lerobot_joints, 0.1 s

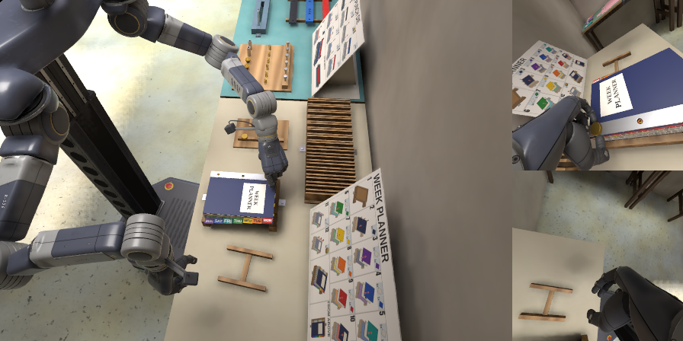R joints 73 74 -80 94 73 -102 127, 443 -365 186, 20 54 -82, -28 -77 -57, 29, tips 14 25 124, 23 68 126, 7 69 125, -10 40 66, -22 39 59. L joints 22 54 -74 73 61 -57 -18, 544 -8 86, 0 1 -100, -51 86 0, 14, tips 18 -26 106, 18 -67 108, 6 -44 65, -10 -43 58, -22 -41 53. Torso joints 628. Base. Camera 695 -528 956, -19 52 -84, 96 28 -5
{"right_j1.pos": 73.3, "right_j2.pos": 73.8, "right_j3.pos": -80.0, "right_j4.pos": 93.9, "right_j5.pos": 72.7, "right_j6.pos": -101.8, "right_j7.pos": 127.5, "right_grip.pos": 30, "right_thumb_x.pos": 14.5, "right_thumb_y.pos": 24.6, "right_thumb_z.pos": 124.1, "right_index_x.pos": 23.4, "right_index_y.pos": 68.4, "right_index_z.pos": 125.6, "right_middle_x.pos": 6.6, "right_middle_y.pos": 68.9, "right_middle_z.pos": 125.4, "right_ring_x.pos": -9.8, "right_ring_y.pos": 40.0, "right_ring_z.pos": 66.2, "right_little_x.pos": -21.6, "right_little_y.pos": 39.1, "right_little_z.pos": 59.2, "left_j1.pos": 22.4, "left_j2.pos": 54.2, "left_j3.pos": -74.0, "left_j4.pos": 73.4, "left_j5.pos": 61.4, "left_j6.pos": -57.1, "left_j7.pos": -17.5, "left_grip.pos": 15, "left_thumb_x.pos": 17.8, "left_thumb_y.pos": -26.4, "left_thumb_z.pos": 106.2, "left_index_x.pos": 17.6, "left_index_y.pos": -67.1, "left_index_z.pos": 107.9, "left_middle_x.pos": 6.5, "left_middle_y.pos": -44.2, "left_middle_z.pos": 65.4, "left_ring_x.pos": -10.0, "left_ring_y.pos": -42.5, "left_ring_z.pos": 57.6, "left_little_x.pos": -21.9, "left_little_y.pos": -40.9, "left_little_z.pos": 52.7, "t1.pos": 627.8, "forward.pos": 0.0, "left.pos": 0.0, "turn_left.pos": 0.0}

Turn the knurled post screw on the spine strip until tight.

{"right_j1.pos": 73.3, "right_j2.pos": 73.9, "right_j3.pos": -80.0, "right_j4.pos": 93.9, "right_j5.pos": 72.7, "right_j6.pos": -101.9, "right_j7.pos": 127.5, "right_grip.pos": 30, "right_thumb_x.pos": 14.6, "right_thumb_y.pos": 24.6, "right_thumb_z.pos": 124.2, "right_index_x.pos": 23.4, "right_index_y.pos": 68.4, "right_index_z.pos": 125.6, "right_middle_x.pos": 6.6, "right_middle_y.pos": 68.9, "right_middle_z.pos": 125.4, "right_ring_x.pos": -9.9, "right_ring_y.pos": 40.0, "right_ring_z.pos": 65.6, "right_little_x.pos": -21.4, "right_little_y.pos": 39.0, "right_little_z.pos": 59.2, "left_j1.pos": 22.1, "left_j2.pos": 50.3, "left_j3.pos": -74.7, "left_j4.pos": 80.8, "left_j5.pos": 38.4, "left_j6.pos": -59.9, "left_j7.pos": 16.2, "left_grip.pos": 15, "left_thumb_x.pos": 17.3, "left_thumb_y.pos": -26.2, "left_thumb_z.pos": 106.2, "left_index_x.pos": 17.6, "left_index_y.pos": -67.3, "left_index_z.pos": 108.0, "left_middle_x.pos": 6.5, "left_middle_y.pos": -44.3, "left_middle_z.pos": 71.2, "left_ring_x.pos": -10.0, "left_ring_y.pos": -41.0, "left_ring_z.pos": 63.0, "left_little_x.pos": -21.4, "left_little_y.pos": -40.0, "left_little_z.pos": 56.5, "t1.pos": 627.8, "forward.pos": 0.1, "left.pos": 0.1, "turn_left.pos": 0.0}
